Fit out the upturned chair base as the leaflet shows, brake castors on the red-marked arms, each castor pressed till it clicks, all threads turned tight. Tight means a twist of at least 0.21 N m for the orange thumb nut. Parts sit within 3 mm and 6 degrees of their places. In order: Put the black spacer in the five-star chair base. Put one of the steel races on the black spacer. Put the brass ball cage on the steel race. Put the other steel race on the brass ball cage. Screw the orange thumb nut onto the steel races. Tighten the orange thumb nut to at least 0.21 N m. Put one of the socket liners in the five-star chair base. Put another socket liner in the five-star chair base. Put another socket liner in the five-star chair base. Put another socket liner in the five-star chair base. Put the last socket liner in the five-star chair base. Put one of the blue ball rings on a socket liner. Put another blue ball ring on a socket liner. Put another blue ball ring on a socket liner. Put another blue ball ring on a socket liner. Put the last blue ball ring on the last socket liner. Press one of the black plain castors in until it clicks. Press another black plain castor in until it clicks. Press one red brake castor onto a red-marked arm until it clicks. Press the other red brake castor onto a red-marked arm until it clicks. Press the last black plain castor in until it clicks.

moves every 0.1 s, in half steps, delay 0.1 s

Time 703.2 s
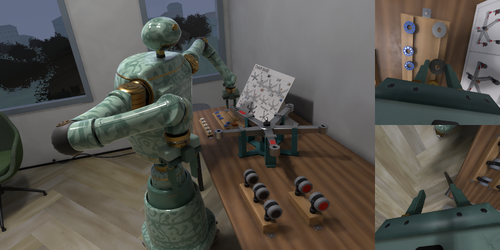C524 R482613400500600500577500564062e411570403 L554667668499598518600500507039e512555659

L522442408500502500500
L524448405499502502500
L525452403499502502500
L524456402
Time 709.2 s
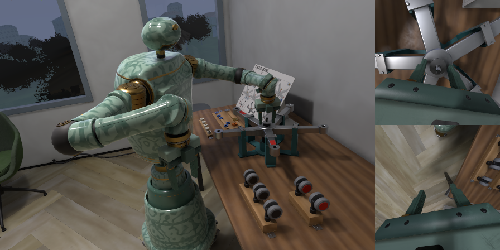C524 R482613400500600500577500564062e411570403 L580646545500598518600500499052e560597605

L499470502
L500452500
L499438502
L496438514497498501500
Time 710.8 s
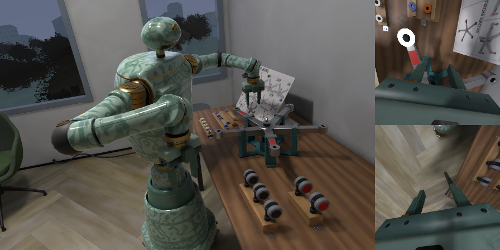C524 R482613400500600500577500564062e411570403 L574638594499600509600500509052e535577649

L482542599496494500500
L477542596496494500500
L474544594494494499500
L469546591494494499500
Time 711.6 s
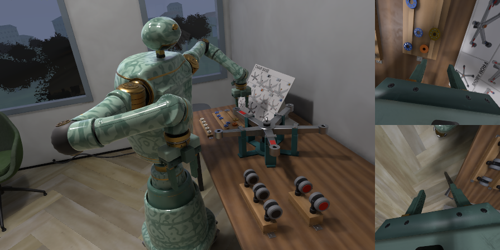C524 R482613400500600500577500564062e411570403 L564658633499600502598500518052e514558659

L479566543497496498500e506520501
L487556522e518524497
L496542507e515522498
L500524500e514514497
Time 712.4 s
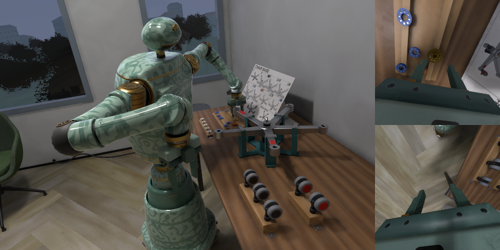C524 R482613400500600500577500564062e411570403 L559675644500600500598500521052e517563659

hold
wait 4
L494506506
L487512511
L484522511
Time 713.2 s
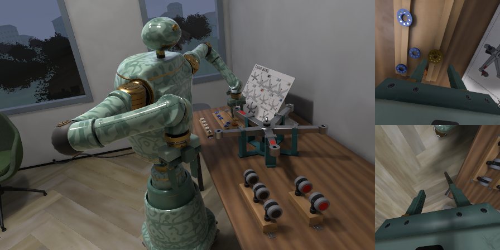C524 R482613400500600500577500564062e411570403 L559676644500600500598500521052e517563659

L488528509
L494526506
L496520502
L498512499
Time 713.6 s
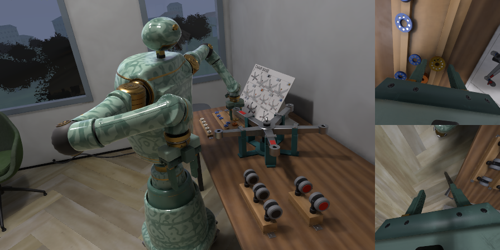C524 R482613400500600500577500564062e411570403 L557681646500600500598500521052e518565659

L500506500
hold
hold
L500498500500500500460
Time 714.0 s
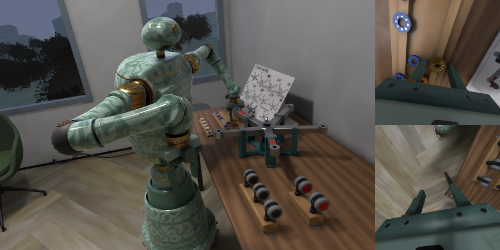C524 R482613400500600500577500564062e411570403 L557682646500600500598500521052e519566658

L500498500500500500460
L500500500500500500461
hold
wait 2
L499480502
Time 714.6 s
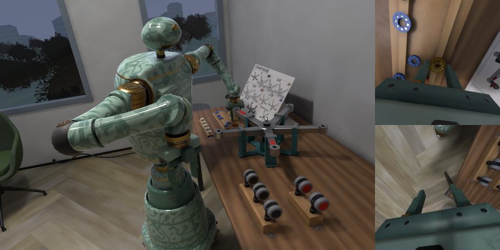C524 R482613400500600500577500564062e411570403 L557682646500600500598500521039e519566658

L500460500
L504438489500496500500
L510426471500494500500
L522420448500494500500
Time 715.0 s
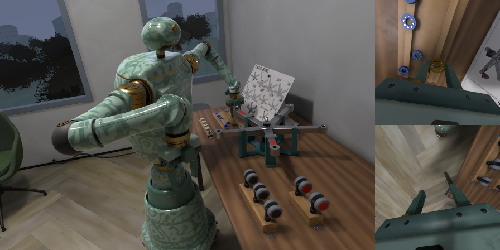C524 R482613400500600500577500564062e411570403 L557673644500600500597500522039e516562659

L529424429500492500500
L534430416499492502500
L536434412499492502500
L535438407500492500500
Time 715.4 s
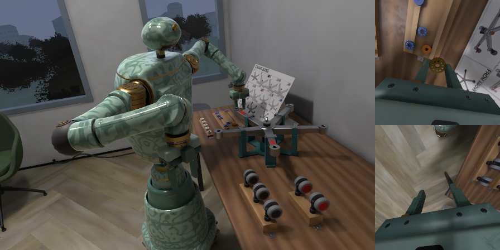C524 R482613400500600500577500564062e411570403 L563657629500600500596500527039e514557659

L534442404500492500500
L534442401500492500500
L531444402498490499500
L526442402498490499500
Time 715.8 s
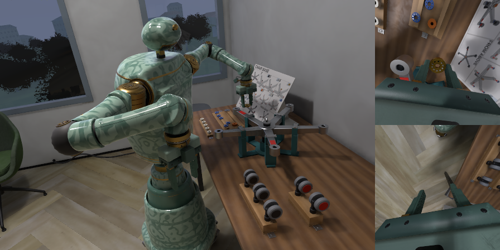C524 R482613400500600500577500564062e411570403 L570645609500600501594500533039e521563657

L523438404500492500500
L518436404499492502500
L515438402499492502500e572556446
L515444397500492500500e581542432
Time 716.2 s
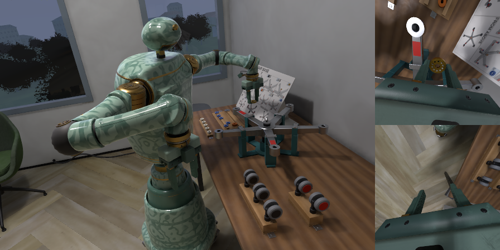C524 R482613400500600500577500564062e411570403 L574632589500600500592500539039e533576651

L514452394500492500500
L515466390500492500500
L516480388498492499500
L516498388498492499500
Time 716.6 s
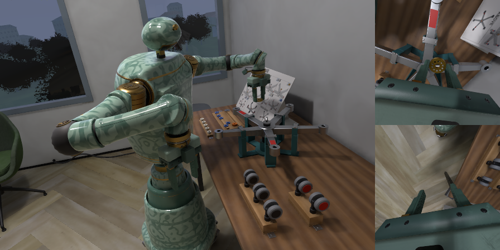C524 R482613400500600500577500564062e411570403 L578623563500600500589500545039e553584629

L514512394498492499500
L510528417498494499500
L507542446498496499500
L504544474
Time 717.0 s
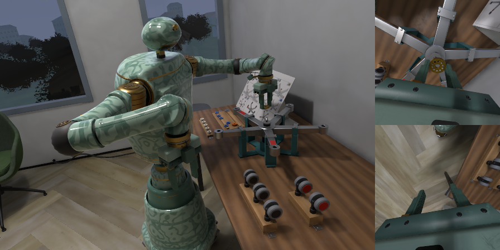C524 R482613399500600500577500564062e411570403 L580627547500600501587500549039e560586616

L500538493
L500522500
L499510502
Le497508501
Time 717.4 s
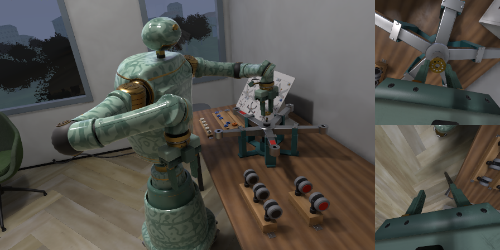C524 R482613400500600500577500564062e411570403 L580633544500600500587500549039e560591613

hold
hold
hold
L500502500
L500506500
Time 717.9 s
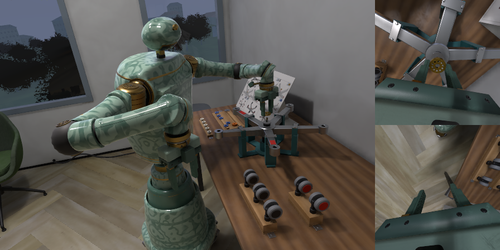C524 R482613400500600500577500564062e411570403 L580634545500600500587500549039e560592613

L500510500
L500510500
L498512499
L499512502
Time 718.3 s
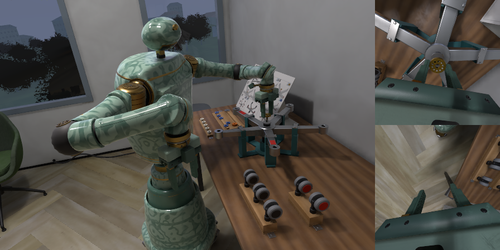C524 R482613400500600500577500564062e411570403 L580636544500600500587500549039e559593612

L499510502
L499510502
L500510500
L500512500
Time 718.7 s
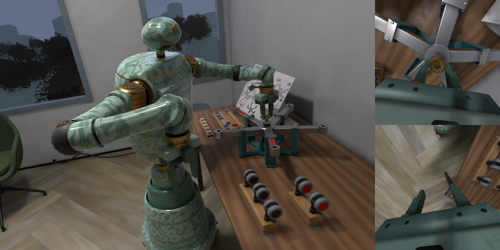C524 R482613400500600500577500564062e411570403 L580638544500600500587500549039e559595613

L500510500
L497510501
L499510502
L499512502
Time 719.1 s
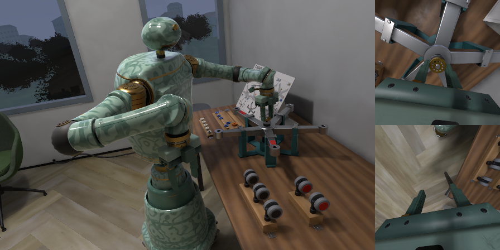C524 R482613400500600500577500564062e411570403 L580641544500600500587500549039e558596613

L500512500
L500512500
L499510502
L497506501
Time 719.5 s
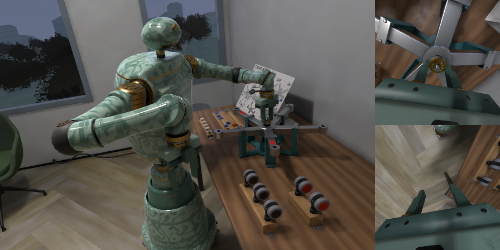C524 R482613400500600500577500564062e411570403 L580644544500600500587500549039e558598612

hold
hold
L500500500
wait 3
L499500502500500500513
hold
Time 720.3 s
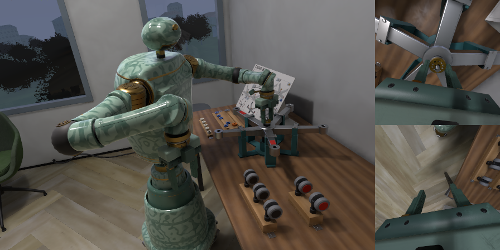C524 R482613400500600500577500564062e411570403 L580644544500600500587500549039e558598612

hold
hold
L500496500
L500484500
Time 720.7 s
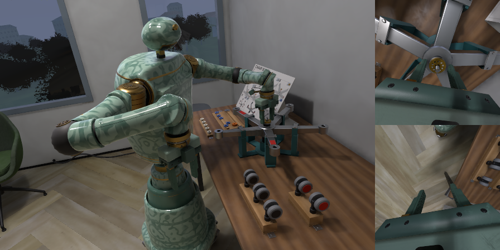C524 R482613400500600500577500564062e411570403 L580644545500600500587500549052e558598613

L498470499
L498454499
L498446503
L494448525502502501500
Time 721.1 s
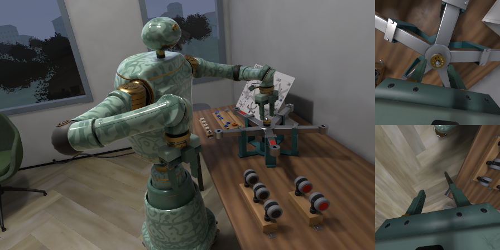C524 R482613400500600500577500564062e411570403 L580637544500600500587500549052e559595613

L487456548502504501500
L481466575503508502500
L477474596503508502500
L475484608503508502500
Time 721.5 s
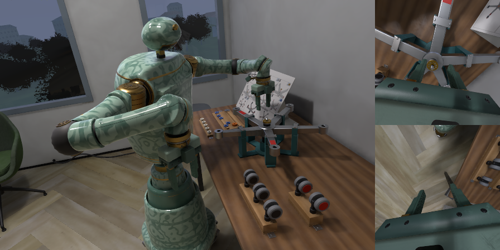C524 R482613400500600500577500564062e411570403 L577628559500600502589500545052e555586625

L471492614503510502500
L470502612505510503500
L471510611505508503500
L474520610505508503500
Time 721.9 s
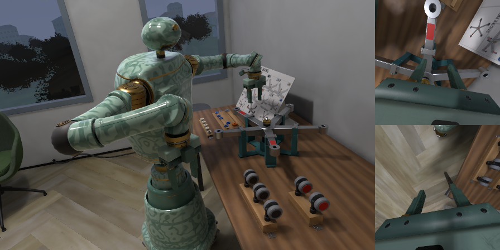C524 R482613400500600500577500564062e411570403 L572627579499600504592500540052e545581640

L472528609505510503500
L471536606503510502500
L475540604503510502500
L475542604503510502500
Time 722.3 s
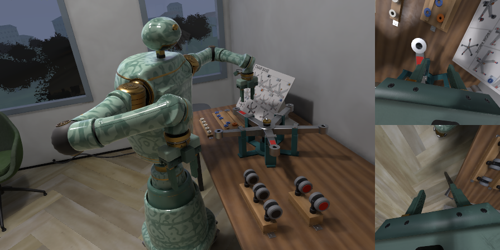C524 R482613400500600500577500564062e411570403 L567634602498600506594500534052e527570654

L475542604504510500500
L477538605504508500500
L478532606504508500500
L479528609504508500500
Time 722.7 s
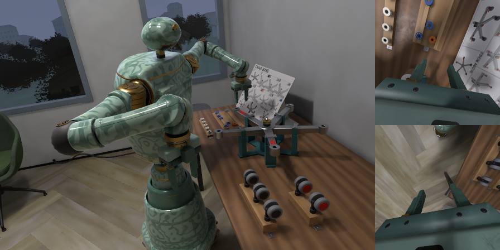C524 R482613400500600500577500564062e411570403 L562642624497600509596500528052e514558659

L479526609504510500500
L481526610503510502500e462486505
L481528610503510502500e469496505
L482532608504510500500e476500504
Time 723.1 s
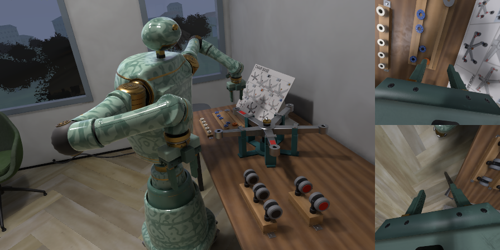C524 R482613400500600500577500564062e411570403 L558649649497599512598501520052e503553661

L482534608504508500500e484504504
L481538605504508500500
L482542604504510500500
L485548598504510500500
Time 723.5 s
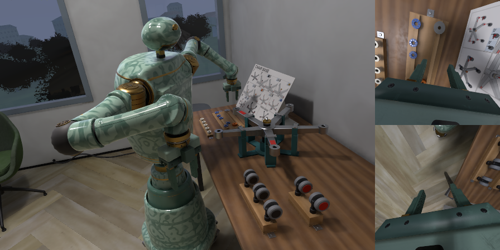C524 R482613400500600500577500564062e411570403 L555656669498599514599500515052e501554662

L486554594504508500500
L489558573505506499500
L492556549503506499500
L497548524
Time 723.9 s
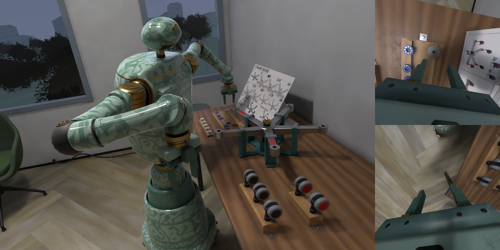C524 R482613400500600500577500564062e411570403 L552667687498599517600500509052e505560662

L500538507
L501524498
hold
L500502500
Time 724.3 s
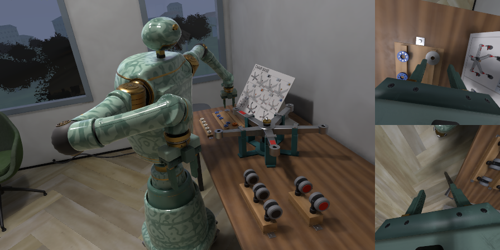C524 R482613400500600500577500564062e411570403 L552674689498599517600500508052e510565661

hold
hold
hold
L501486498500496500500
L502470497500492500500
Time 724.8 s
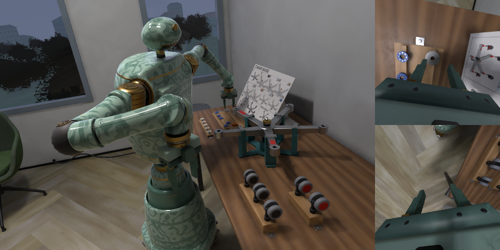C524 R482613400500600500577500564062e411570403 L552674689498599517600500508052e510565661

L501458498500490500500
L497458501500488500500e470480503
L486472508500488500500
L477492514500490500500
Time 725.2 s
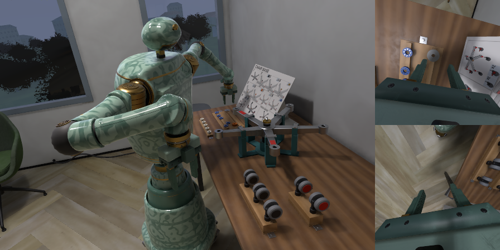C524 R482613400500600500577500564062e411570403 L552666689497598517599500516052e506561662

L478518513500492500500
L486536508500494500500
L493538503
L497530501
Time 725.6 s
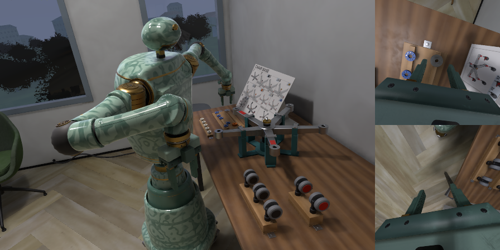C524 R482613400500600500577500564062e411570403 L548672691496598517598500521052e507563662

L500516500
L500506500
hold
L500500500
hold
